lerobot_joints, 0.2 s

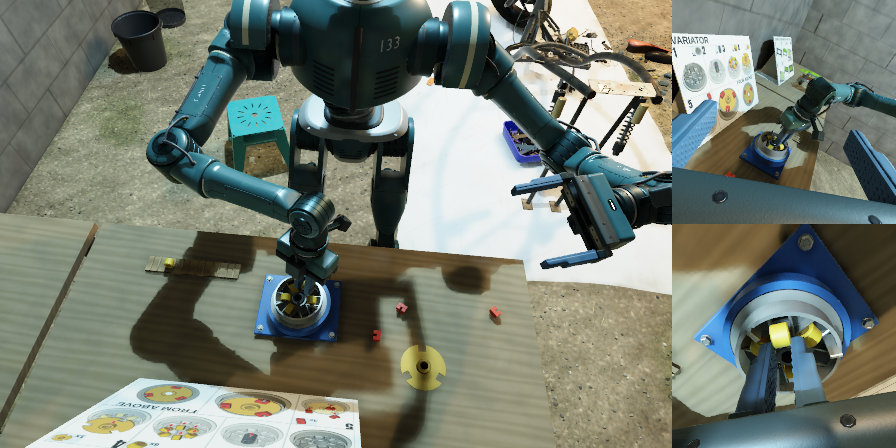R joints 75 21 -79 92 -114 98 -82, 494 -67 928, 15 -9 -98, 50 87 0, 14. L joints 35 51 1 90 -52 80 -42, 485 290 1186, 28 -96 -7, -94 -28 18, 110. Torso joints 405. Base. Camera 858 13 1703, -55 -3 -83, -9 100 2
{"right_j1.pos": 74.8, "right_j2.pos": 20.8, "right_j3.pos": -78.7, "right_j4.pos": 91.9, "right_j5.pos": -114.1, "right_j6.pos": 97.5, "right_j7.pos": -82.2, "right_grip.pos": 13, "left_j1.pos": 35.3, "left_j2.pos": 51.3, "left_j3.pos": 1.0, "left_j4.pos": 90.2, "left_j5.pos": -51.5, "left_j6.pos": 80.0, "left_j7.pos": -41.9, "left_grip.pos": 100, "t1.pos": 404.7, "forward.pos": 0.0, "left.pos": 0.0, "turn_left.pos": 0.0}

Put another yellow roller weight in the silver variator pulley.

{"right_j1.pos": 74.3, "right_j2.pos": 20.9, "right_j3.pos": -79.1, "right_j4.pos": 91.7, "right_j5.pos": -114.6, "right_j6.pos": 96.9, "right_j7.pos": -82.3, "right_grip.pos": 8, "left_j1.pos": 35.3, "left_j2.pos": 51.3, "left_j3.pos": 1.0, "left_j4.pos": 90.2, "left_j5.pos": -51.5, "left_j6.pos": 80.0, "left_j7.pos": -41.9, "left_grip.pos": 100, "t1.pos": 404.8, "forward.pos": 0.0, "left.pos": 0.0, "turn_left.pos": 0.0}
